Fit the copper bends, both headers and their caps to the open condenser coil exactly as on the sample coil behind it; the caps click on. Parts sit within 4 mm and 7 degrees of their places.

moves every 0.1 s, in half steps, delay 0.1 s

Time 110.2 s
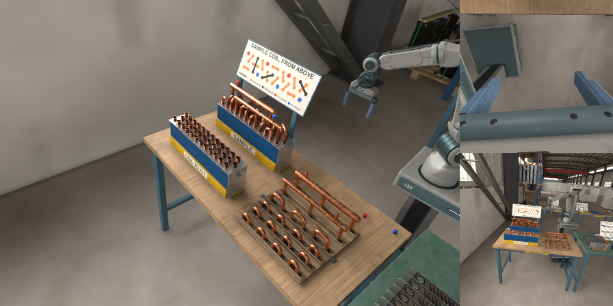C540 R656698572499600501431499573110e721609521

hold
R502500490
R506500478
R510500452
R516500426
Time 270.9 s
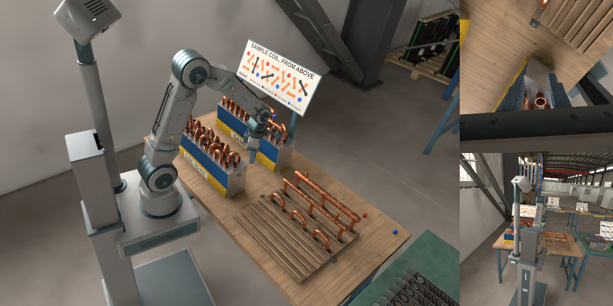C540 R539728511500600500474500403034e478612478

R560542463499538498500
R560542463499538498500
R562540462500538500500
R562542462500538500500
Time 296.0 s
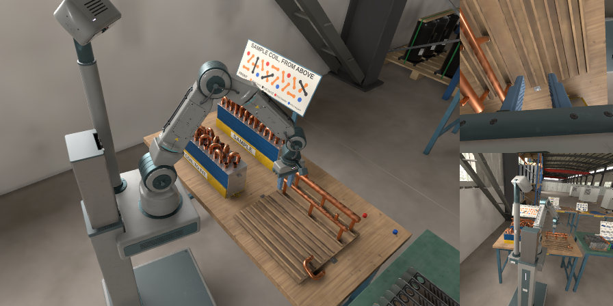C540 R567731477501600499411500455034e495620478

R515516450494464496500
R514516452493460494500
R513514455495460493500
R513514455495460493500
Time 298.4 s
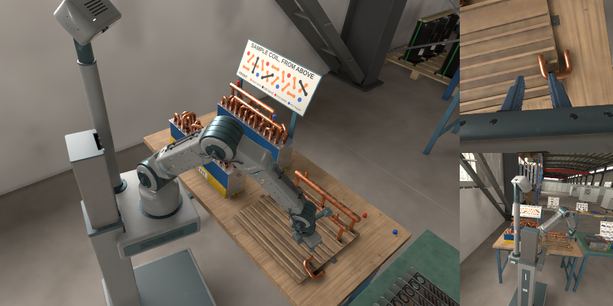C540 R585748423530594519553500415034e503633422

R510514463503482497500
R508510473501490497500
R504506485
R502502495500500500500
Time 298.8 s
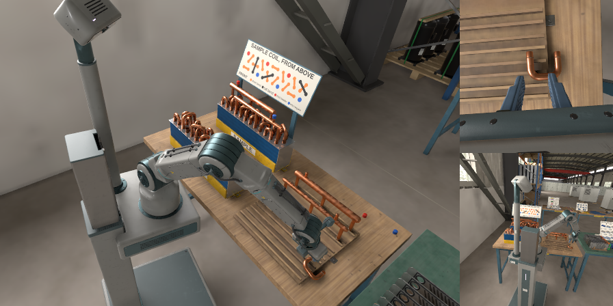C540 R587751415529593524563500422034e503640412

R500500500
hold
hold
R497506503501500497500
R495514504505502491500
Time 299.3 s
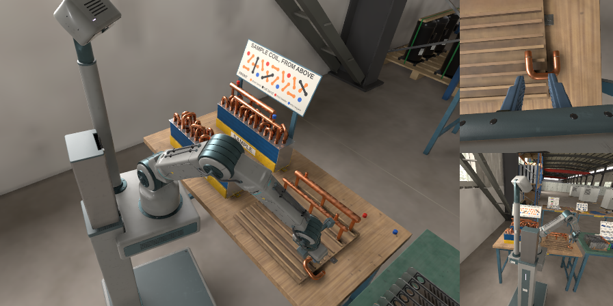C540 R587751415529593524562500422034e503640412

R492522506511502484500
R491526508514504477500
R488532512517504473500
R490532513517504473500
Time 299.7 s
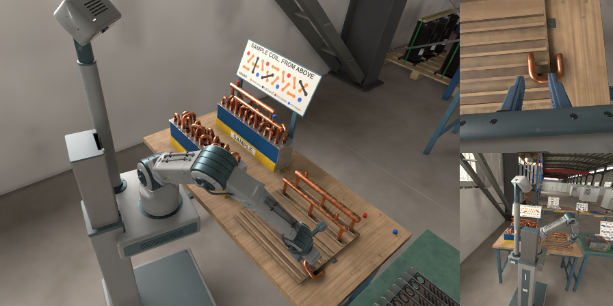C540 R585756417541586529561498421034e498643404

R497532512512502477500
R504534514508502483500
R508530514505500491500
R508522509
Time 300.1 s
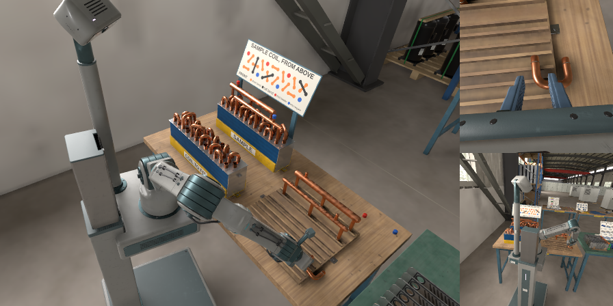C540 R585763419553577535559496419034e491655390

R507510506
hold
hold
hold
R506510504
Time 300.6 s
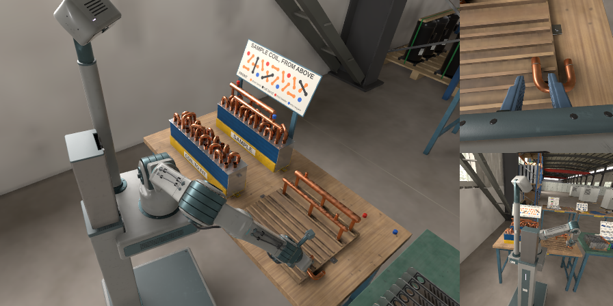C540 R586765420553577536559496420034e492658388

R514520507
R520528511
R520528511
R515522509
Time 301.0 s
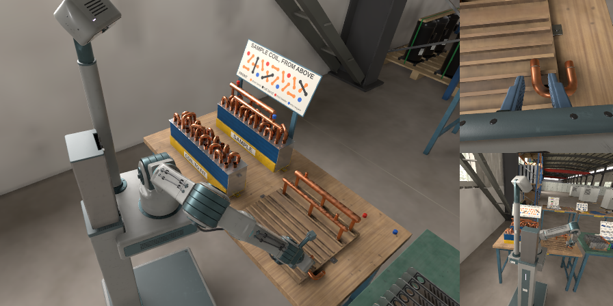C540 R588768421553577536559496420034e495661388

R509514505
hold
hold
hold
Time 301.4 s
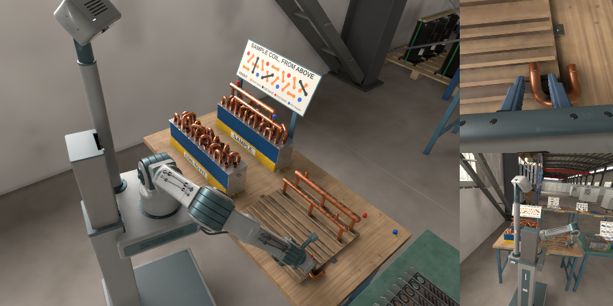C540 R590771423553577536559496420034e498664388

R500500500500500500466
hold
hold
hold
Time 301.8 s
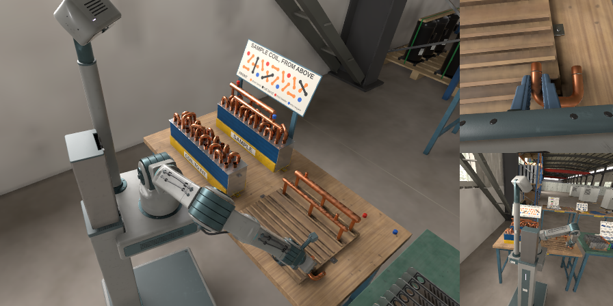C540 R590771423553577536559496420015e498664388

R500490500
R500472500
R499456503499500503500
R493448505497498508500
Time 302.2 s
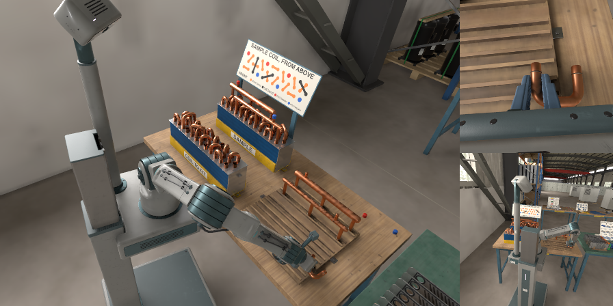C540 R591768423553577536559496419015e497662389

R487456510490496513500
R484474513486494517500
R479492518484494522500
R477500517480494528500
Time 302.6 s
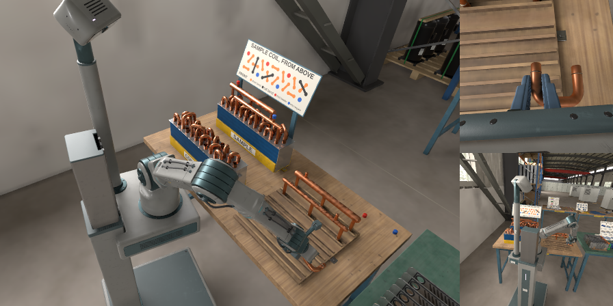C540 R588761425544584531562497422015e499650399

R475502517476492530500
R473500518472490532500
R472502516472490532500
R472500516472492532500
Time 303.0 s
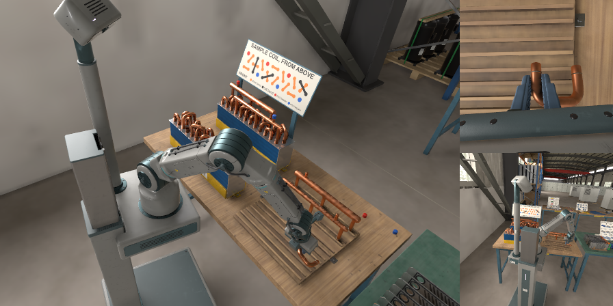C540 R583761429524595519567498426015e509640419

R473500518471492530500
R473500518471490530500
R472500516470490531500
R471500515469490529500
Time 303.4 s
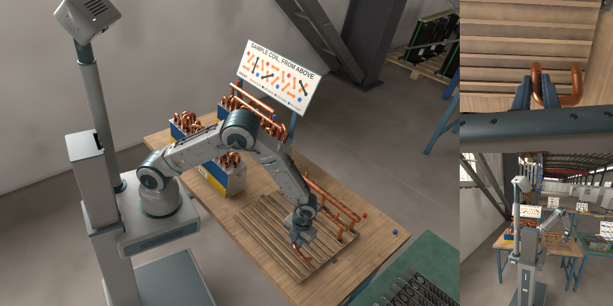C540 R577761432503600501572498431015e516638438

R472498516469490529500
R473498518469490529500
R475496517468490527500
R475496517467490525500
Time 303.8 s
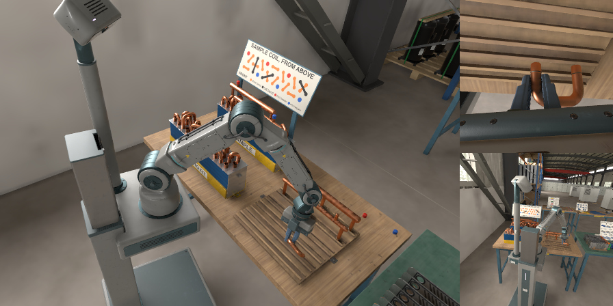C540 R572761436484597479577499436015e521639454

R475496517467490525500
R477494517467490525500
R477494517467490525500
R475492517467490525500
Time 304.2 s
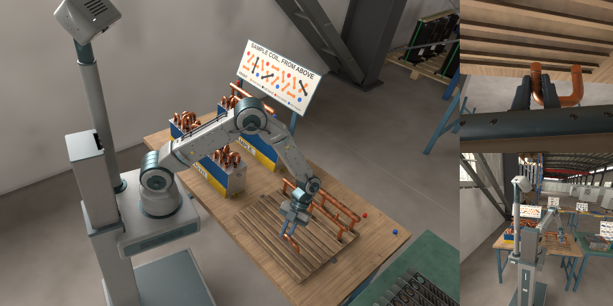C540 R567760439470585457581499442015e524644468

R476498521470492522500
R475510524477494517500
R479520522485496511500
R486526513
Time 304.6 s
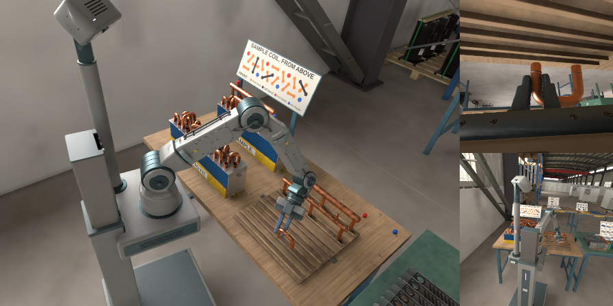C540 R561761444462571440584500447015e527651479

R495522504
hold
hold
hold
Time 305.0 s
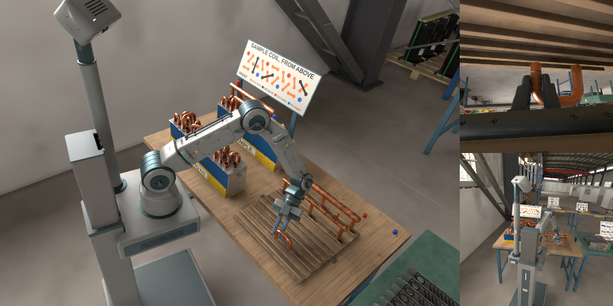C540 R560764445462569439585500447015e529654482

R500502500498500501500
R500504500496504506500
R501506502495506509500
R500508500496508511500
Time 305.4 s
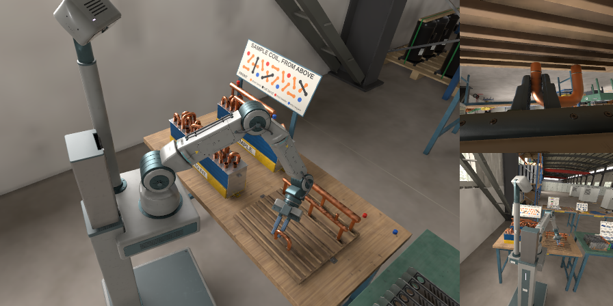C540 R560765445459567439584501445015e529656482

R498508501495506509500
R500508500496504506500
R500508500
R500510500
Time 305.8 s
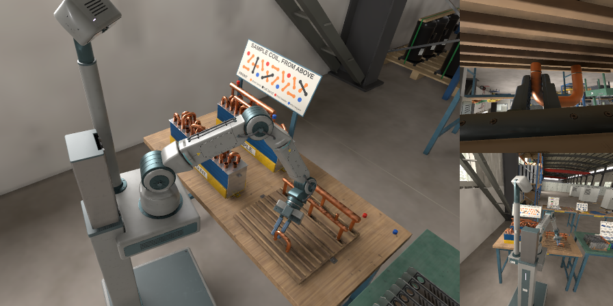C540 R560767445453563438582504442015e532661482

R500510500
R500508500
R500506500
R500506500
